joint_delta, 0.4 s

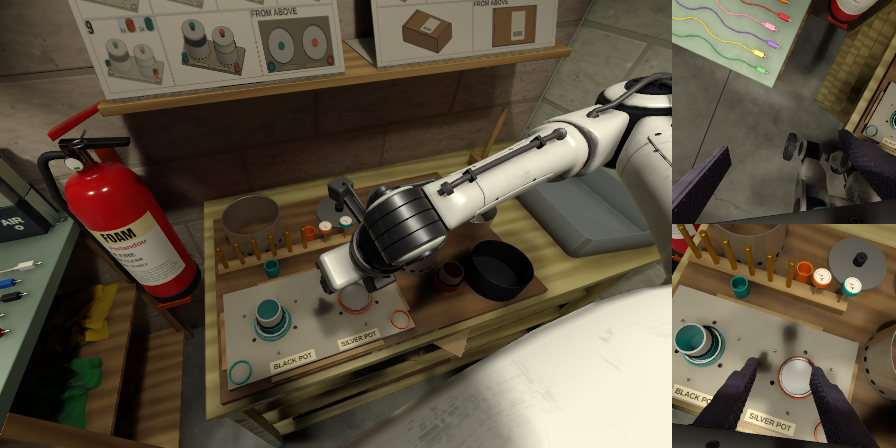R joints 88 51 -102 141 54 -83 91, 383 -170 896, 41 1 -91, 4 -100 0, 62. L joints 146 68 -112 106 -62 113 -115, 350 360 1158, 0 -1 -100, 42 -91 1, 128. Torso joints 361. Base. Head -26 47. Camera 142 -35 1330, 61 -30 -73, -44 -90 0

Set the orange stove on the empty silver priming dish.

R545720515455705565094500 L500499500500500500500500 B500500500
